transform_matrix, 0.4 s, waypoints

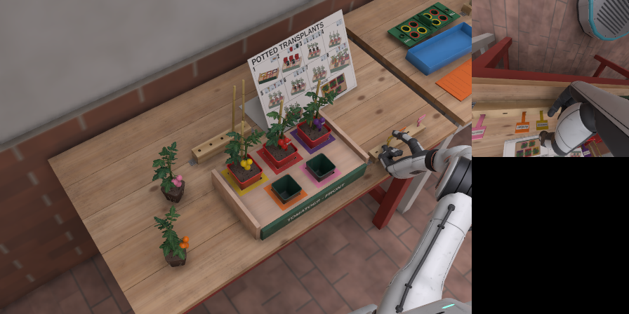R 654 -494 856, 98 -8 -20, -14 47 -87, 22, tips 22 36 176, 22 97 178, 9 62 106, -14 57 94, -31 55 85. Base. Camera -43 339 2119, 54 -22 -82, -37 -93 0
matrix: -0.159 -0.141 0.977 0.654 -0.880 0.468 -0.076 -0.494 -0.447 -0.872 -0.198 0.856; gripper: 0.022; thumb: 0.022 0.036 0.176; index: 0.022 0.097 0.178; middle: 0.009 0.062 0.106; ring: -0.014 0.057 0.094; little: -0.031 0.055 0.085
base: 0.000 0.000 0.000

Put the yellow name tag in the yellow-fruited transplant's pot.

matrix: -0.159 -0.141 0.977 0.664 -0.880 0.469 -0.076 -0.492 -0.448 -0.872 -0.199 0.857; gripper: 0.023; index: 0.020 0.098 0.178; little: -0.030 0.055 0.084
